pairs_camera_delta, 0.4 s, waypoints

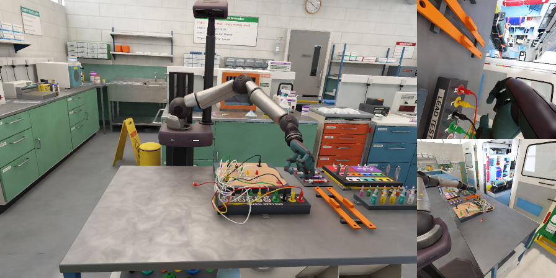R 313 135 906, -54 76 -36, 77 27 -58, 13, tips 17 27 106, 18 66 108, 7 44 70, -10 41 61, -22 40 55. Base. Camera 506, 5 -95 -30

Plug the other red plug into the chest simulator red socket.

position x=-99 y=-23 z=+21 rotation rx=+23.2 ry=-0.1 rz=-4.8 grip=-1 thumb thumb_x=+0 thumb_y=+0 thumb_z=+0 index index_x=+0 index_y=+0 index_z=+0 middle middle_x=+0 middle_y=+0 middle_z=+3 ring ring_x=+0 ring_y=+0 ring_z=+3 little little_x=+1 little_y=-1 little_z=+4 | base forward=+0 left=+0 turn_left=+0.0
